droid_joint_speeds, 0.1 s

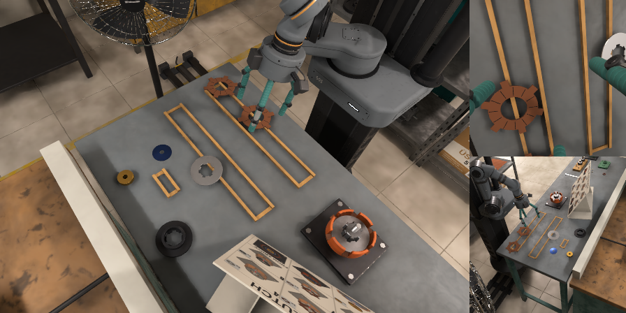R joints 49 -80 -10 143 -26 40 89, 396 -29 105, 27 -1 -96, 80 56 21, 124. Torso joints 707. Base. Camera 787 338 752, -34 -39 -85, -79 62 3

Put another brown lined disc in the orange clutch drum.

[2.04, -1.39, 1.23, -0.97, 0.72, 0.26, -1.39, 0.03, 0.002, 0.000, 0.000, 0.00]
